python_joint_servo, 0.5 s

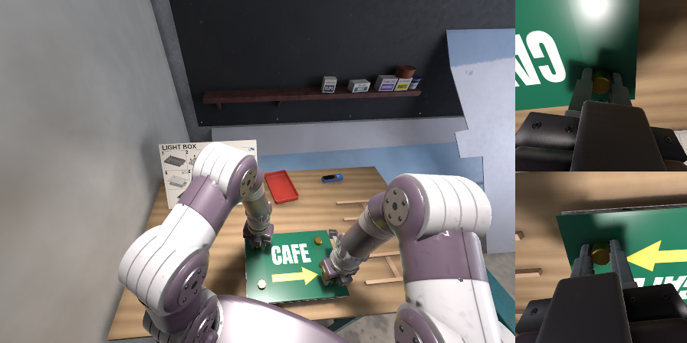R joints -14 18 31 124 -1 8 165, 315 -126 77, 0 0 -100, -50 87 0, 26. L joints -11 10 48 105 0 18 -165, 350 132 76, 0 0 -100, -8 100 0, 26. Torso joints 731. Base. Camera 20 25 790, 68 23 -70, 32 -95 0
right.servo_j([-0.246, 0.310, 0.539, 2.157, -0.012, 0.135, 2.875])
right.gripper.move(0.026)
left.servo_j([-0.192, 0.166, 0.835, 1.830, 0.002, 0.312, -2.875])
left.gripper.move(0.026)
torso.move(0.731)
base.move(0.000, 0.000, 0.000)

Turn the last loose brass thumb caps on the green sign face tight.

right.servo_j([-0.251, 0.317, 0.530, 2.158, -0.014, 0.137, 2.347])
right.gripper.move(0.041)
left.servo_j([-0.192, 0.165, 0.832, 1.831, -0.009, 0.312, -2.322])
left.gripper.move(0.041)
